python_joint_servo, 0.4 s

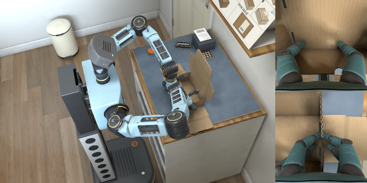R joints 115 33 -122 118 -105 62 -3, 475 -98 38, 40 1 -92, 3 -100 0, 0, tips 19 -5 130, 19 9 127, -19 24 131, -19 -24 131. L joints 107 23 -112 108 -80 71 -9, 409 39 28, 3 0 -100, 1 -100 0, 80, tips 19 48 131, 19 -48 131, -19 -48 131, -19 48 131. Torso joints 624. Base. Camera 70 -973 1422, 9 61 -78, 96 -26 -10
right.servo_j([2.002, 0.579, -2.122, 2.059, -1.827, 1.079, -0.060])
right.gripper.move(0.000)
right.move_thumb(0.019, -0.005, 0.130)
right.move_index(0.019, 0.009, 0.127)
right.move_middle(-0.019, 0.024, 0.131)
right.move_ring(-0.019, -0.024, 0.131)
left.servo_j([1.876, 0.400, -1.957, 1.876, -1.396, 1.237, -0.164])
left.gripper.move(0.080)
left.move_thumb(0.019, 0.048, 0.131)
left.move_index(0.019, -0.048, 0.131)
left.move_middle(-0.019, -0.048, 0.131)
left.move_ring(-0.019, 0.048, 0.131)
torso.move(0.624)
base.move(0.000, 0.000, 0.000)

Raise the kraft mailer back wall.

right.servo_j([2.012, 0.570, -2.129, 2.036, -1.771, 1.068, -0.097])
right.move_thumb(0.019, 0.003, 0.127)
right.move_index(0.019, -0.003, 0.121)
right.move_middle(-0.019, 0.023, 0.131)
right.move_ring(-0.019, -0.023, 0.131)
left.servo_j([1.852, 0.388, -1.968, 1.848, -1.390, 1.235, -0.178])
left.gripper.move(0.081)
left.move_thumb(0.020, 0.050, 0.132)
left.move_index(0.019, -0.046, 0.132)
left.move_middle(-0.019, -0.049, 0.132)
torso.move(0.622)
